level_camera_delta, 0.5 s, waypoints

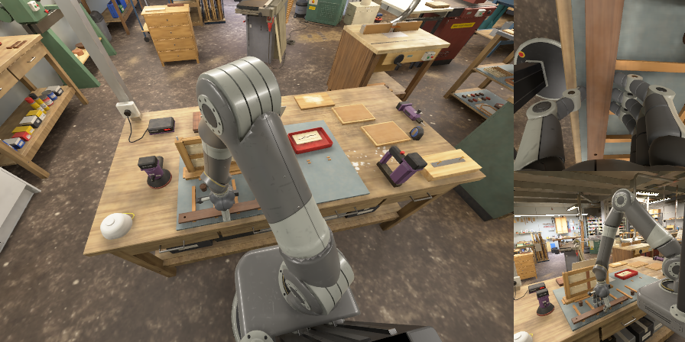R -138 807 386, -1 100 5, -20 -5 98, 39, tips 0 -33 176, 30 30 178, 0 30 178, -30 30 178. Base. Head -11 53. Camera 847, 0 80 60, 100 0 0

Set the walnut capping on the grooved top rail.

R500490501500500500484t500525491i500489497m500486496r500487496 B500500500
